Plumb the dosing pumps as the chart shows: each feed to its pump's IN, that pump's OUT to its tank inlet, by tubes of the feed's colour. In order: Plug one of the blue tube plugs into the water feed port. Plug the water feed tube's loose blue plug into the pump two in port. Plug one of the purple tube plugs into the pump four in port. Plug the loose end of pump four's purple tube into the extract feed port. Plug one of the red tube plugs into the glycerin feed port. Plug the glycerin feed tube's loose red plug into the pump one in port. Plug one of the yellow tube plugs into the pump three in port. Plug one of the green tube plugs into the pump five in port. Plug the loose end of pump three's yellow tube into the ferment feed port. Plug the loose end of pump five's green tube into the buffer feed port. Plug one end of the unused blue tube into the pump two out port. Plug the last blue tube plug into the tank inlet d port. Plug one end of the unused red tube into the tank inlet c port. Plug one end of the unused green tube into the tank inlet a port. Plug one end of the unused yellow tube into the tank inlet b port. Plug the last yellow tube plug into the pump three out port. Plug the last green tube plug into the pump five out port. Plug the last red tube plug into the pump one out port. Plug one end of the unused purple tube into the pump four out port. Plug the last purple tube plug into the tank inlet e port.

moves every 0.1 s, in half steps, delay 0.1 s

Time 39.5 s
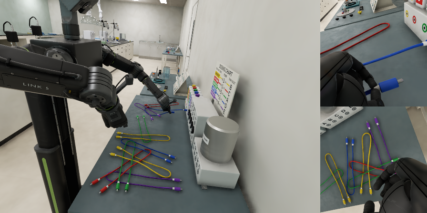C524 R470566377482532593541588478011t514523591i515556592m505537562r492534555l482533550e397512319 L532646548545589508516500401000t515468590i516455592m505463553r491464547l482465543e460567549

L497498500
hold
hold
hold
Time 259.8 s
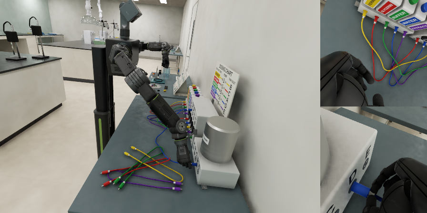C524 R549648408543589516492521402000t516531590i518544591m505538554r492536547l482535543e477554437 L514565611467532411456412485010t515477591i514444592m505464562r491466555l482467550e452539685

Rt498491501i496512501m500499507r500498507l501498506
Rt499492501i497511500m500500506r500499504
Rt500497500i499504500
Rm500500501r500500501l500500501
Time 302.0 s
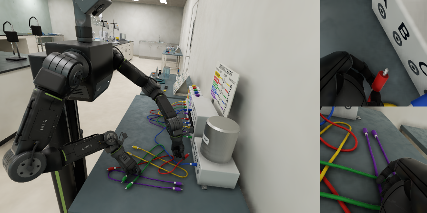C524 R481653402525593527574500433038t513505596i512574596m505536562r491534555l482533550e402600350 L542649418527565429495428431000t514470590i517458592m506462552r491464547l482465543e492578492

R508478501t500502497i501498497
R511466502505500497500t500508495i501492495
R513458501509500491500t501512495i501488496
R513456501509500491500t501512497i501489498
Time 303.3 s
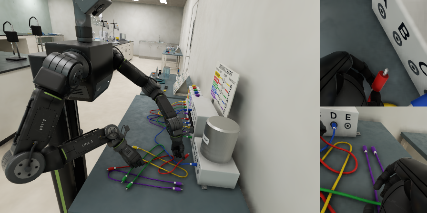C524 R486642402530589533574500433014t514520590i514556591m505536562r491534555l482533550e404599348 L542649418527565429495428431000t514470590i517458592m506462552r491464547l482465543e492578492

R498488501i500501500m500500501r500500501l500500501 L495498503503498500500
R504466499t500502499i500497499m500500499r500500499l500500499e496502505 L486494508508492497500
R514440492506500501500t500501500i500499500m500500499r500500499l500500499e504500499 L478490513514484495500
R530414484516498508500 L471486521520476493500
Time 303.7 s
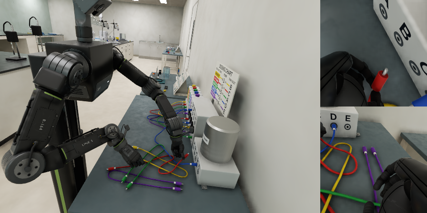C524 R486640402530589533574500433011t514522590i515555591m505536562r491534556l482533550e403599348 L541649418528567431496429430000t514470590i517458592m506462552r491464547l482465543e492578492

R541400475526494516500i500502501m500500501l500500501 L469486525525472494500t501493497i500506496e509484489
R550396470534492520500e576462434 L470486526528470495500t501492496i500507495e515474480
R548400468537492521500e582444422 L473488527528470495500t501491496i500508495e516468471
R543406467536492523500e581424413 L474490529528468495500t501490495i500509494e513470466
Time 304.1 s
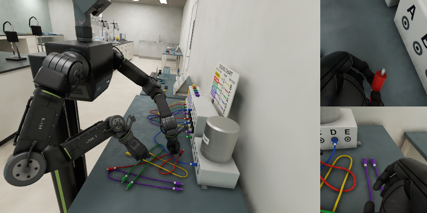C524 R492625398523586545575514435011t514523590i515556592m505536562r491534555l482533550e410596342 L537647422540573445504439421000t514470590i518458591m506462552r491464547l482465543e493576491

R534410466537494525500e572402412 L472492530529468496500t502488494i501510493e514464458
R526412467537494528500e561386413 L473492531530470498500t502487494i502511492e519446444
R519412464537496528500e544376420 L474492533532470500500e520434434
R511412463537498528500e525382435 L477492536532470500500e514432426
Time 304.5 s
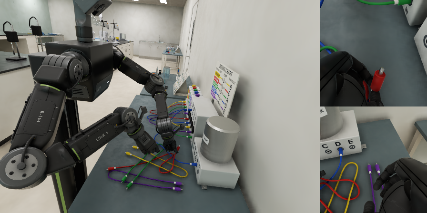C524 R499609393509577564574538444011t514523590i515556592m505536563r491534555l482533550e423581327 L533646428550580467518452414000t514470590i516458592m506462552r491464547l482465543e496570485

R501412463537500528500 L476492539532468500500e505438425
R490412465535500529500 L476494542533468501500e495446425
R478412466534500530500 L475494547531468502500e491456428
R468410466535500532500e471406474 L473494551532470504500e486464436
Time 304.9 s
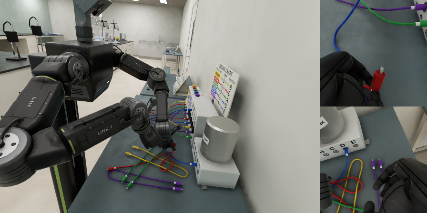C524 R499594387496562578566560455011t514523590i515556592m505536563r491534555l482533550e425562317 L529646435554583491534469411000t514470590i516458592m506462552r491464547l482465543e498559473

R458410466533500533500e464434484 L472494554528472505500e488472452
R447406467533500533500e459480495 L474494553520480503500e495480476
R440412467529500531500e459516505 L478496548512488504500
R440424471523500525500e458510503 L482498540507494503500t502489495i502510493
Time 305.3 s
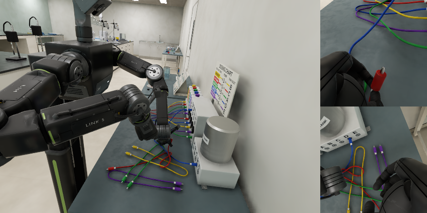C524 R493578381487545589552579468011t514523590i515556592m505536563r491534555l482533550e420551314 L525645444553584513548483414000t514469590i516458592m506462552r491464547l482465543e496553465

R447440477516500518500e464486501 L488498528t502493496i502507495
R460458485510498510500e466470497 Lt501494497i501506496
R471474491505498507500e479470498
R483486497e489480498
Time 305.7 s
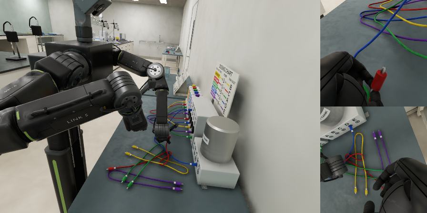C524 R485566376483533593542588477011t514523590i515556592m505536563r491534555l482533550e413551314 L523645449551584517550486415000t514470590i516458592m506462552r491464547l482465543e498551467

R492494499 Lt501494498
hold
hold
hold
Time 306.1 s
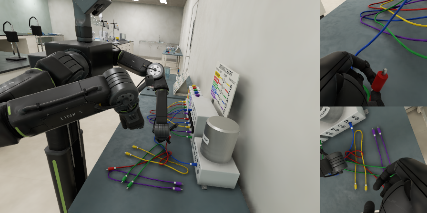C524 R483565375482532593541588478011t514523590i515556592m505536563r491534555l482533550e411548314 L522645449551584517551487415000t515470590i518458591m506462552r491464547l482465543e498551467

hold
hold
R498500504
R496500505
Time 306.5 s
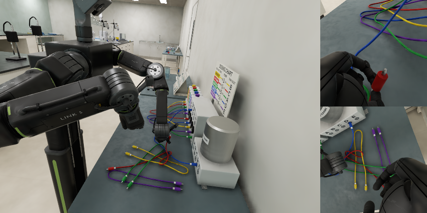C524 R483565375482532593541588478011t514523590i515556592m505536563r491534555l482533550e411548314 L522645449551584517551487415000t515470590i518458591m506462552r491464547l482465543e498551467

hold
hold
hold
hold
B507500500
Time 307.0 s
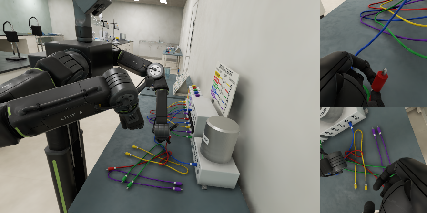C524 R482565376482532593541588478011t514523590i515556592m505536563r491534555l482533550e411549314 L522645449551584517551487415000t515470590i518458591m506462552r491464547l482465543e498551467

B519500500
B529500500
B531500500
B523500500
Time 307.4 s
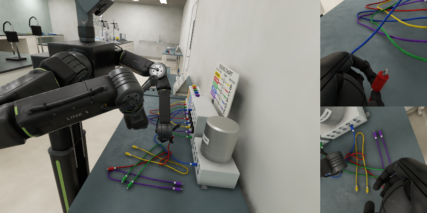C524 R488564375482532593542588478011t514523590i515556592m505536563r491534555l482533550e418548314 L528644449552584517550486415000t515469590i518458591m506462552r491464547l482465543e505551467

B510500500
hold
hold
hold
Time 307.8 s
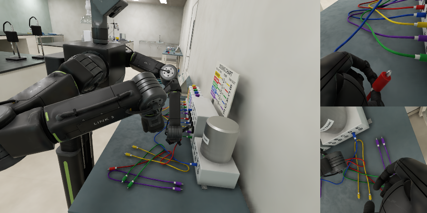C524 R497565375482532593541589478011t514523590i515556592m505536563r491534555l482533550e424550314 L537645448551584517551487415000t515469590i518458591m506462552r491464547l482465543e511551466

hold
hold
hold
hold
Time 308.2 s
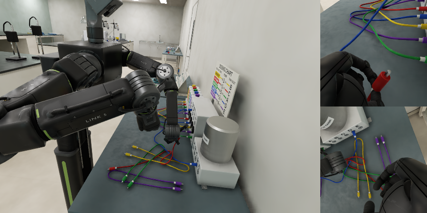C524 R496565375482532593541588478011t514523590i515556592m505536563r491534555l482533550e424548313 L535645448551584517551487415000t515469590i518458591m506462552r491464547l482465543e510551466

hold
R492496503
hold
hold
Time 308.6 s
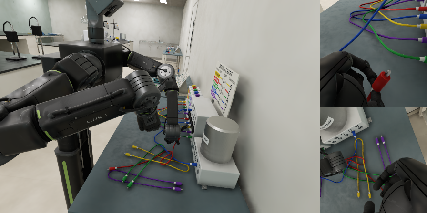C524 R495565375482532593541588478011t514523590i515556592m505536563r491534555l482533550e424549313 L535644448551584517550487415000t515469590i518458591m506462552r491464547l482465543e511551466

hold
L496508498
L493518493500504503500
L491530487499508508500e488536494
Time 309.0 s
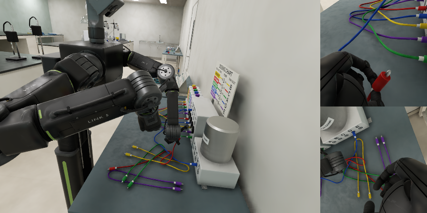C524 R496565375482532593541588478011t514523590i515556592m505536563r491534555l482533550e424548313 L535645448551584517551487415000t515469590i518458591m506462552r491464547l482465543e510551466

L490538483498514511500e486544498
L491538484496514512500e486544498
L491534487498512511500e485534496
L493526490497508507500e488528494
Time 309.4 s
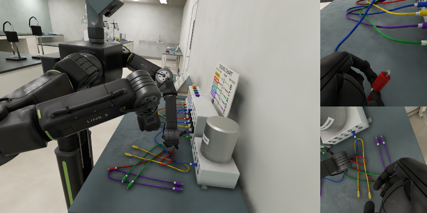C524 R495565375482532593541588478011t514523590i515556592m505536563r491534555l482533550e424549313 L534651445547587513546489412000t515469590i518458591m506462552r491464547l482465543e508558465

L493518493
L496508498500502500500
hold
hold
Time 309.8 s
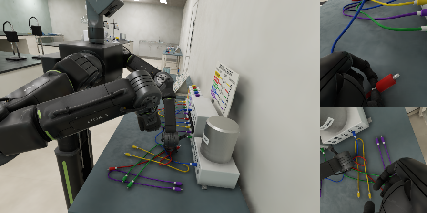C524 R495565375482532593541588478011t514523590i515556592m505536563r491534555l482533550e424549313 L533655443545589511543489411000t515469590i518458592m506462552r491464547l482465543e507562464

L497500502
hold
hold
hold
L498502501503502493500
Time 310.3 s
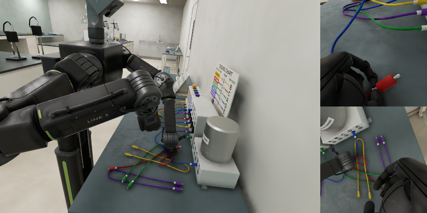C524 R495565375482532593541588478011t514523590i515556592m505536563r491534555l482533550e424549313 L533655443545589511543490410000t515469590i518458592m506462552r491464547l482465543e507562464

L500504500505502487500
L502506499509504481500
L503504498508504480500
L504494492504508488500t500494497
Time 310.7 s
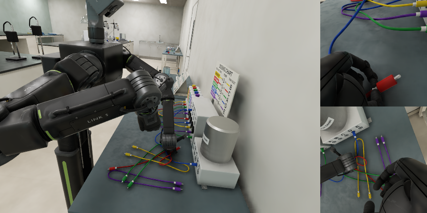C524 R495565375482532593541588478011t514523590i515556592m505536563r491534555l482533550e424549313 L533656443550586513542490410000t515469590i518458592m506462552r491464547l482465543e505563462

L507486485498514497500t501492496i500507495
L510478476492522506500t501491496i500508495
L511474467489528508500t501492497i500507495e516476516
L511474463487532512500t502494498i502506496e517482524
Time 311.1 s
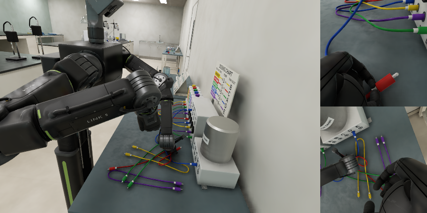C524 R495565375482532593541588478011t514523590i515556592m505536563r491534555l482533550e424548313 L535654440554584509534488407000t513469590i516457592m506462552r491464547l481465543e505561461

L509478461486534515500e516490526
L511482460487536516500i500506496e513496525
L511486460487536516500t499494497e510502525
L514488458489536515500e505506521
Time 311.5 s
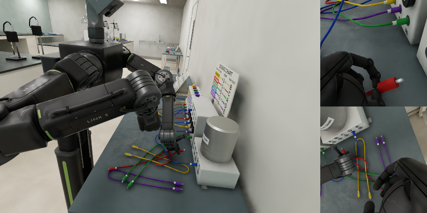C524 R495565375482532593541588478011t514523590i515556592m505536563r491534555l482533550e424549313 L537650433547588493517483403000t516469590i520459591m506462552r491464547l481465543e508559465

L517490458489534515500t499493496i497506496e503510518
L518492460492530513500t500491496e497516510
L519494464493524510500t500490495i498508494e495520506
L516496474496516508500t501489494i500511492e492522499
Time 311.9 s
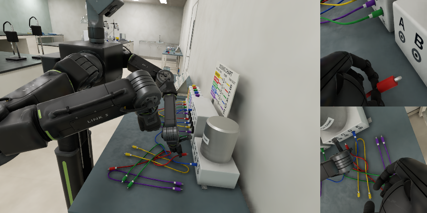C524 R495565375482532593541588478011t514523590i515556592m505536563r491534555l482533550e424549313 L539649425535591479499478402000t515469590i518458592m506462552r491464547l481465543e509560468

L512498482t502488493i501512491e491518494
L506498491498504501500e494512495
Lt502491496i502509494
L501498502t501494498i501507496
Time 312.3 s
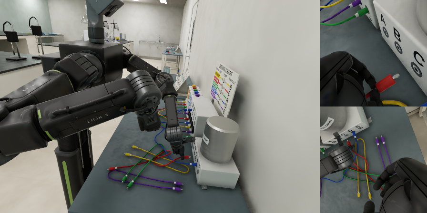C524 R495565375482532593541588478011t514523590i515556592m505536563r491534555l482533550e424549313 L542649421530592475493476403000t514469590i516457592m506462552r491464547l481465543e508563468

L500498503
Lt502494497
hold
L503498500
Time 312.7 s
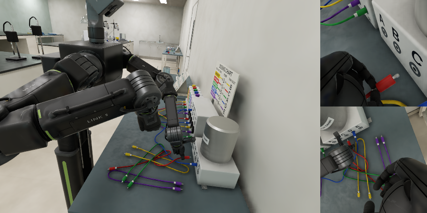C524 R495565375482532593541588478011t514523590i515556592m505536563r491534555l482533550e424548313 L542649421530592475493476403000t514469591i516457593m506462552r491464547l481465543e508563468

L513498498
L518500494e490516490
L518500494e489520491
L513500498
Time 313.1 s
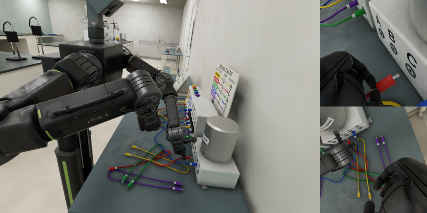C524 R495565375482532593541588478011t514523590i515556592m505536563r491534555l482533550e424549313 L544649420530592475493476403000t514469591i516457593m506462552r491464547l481465543e507564467

hold
hold
hold
hold
L498500501
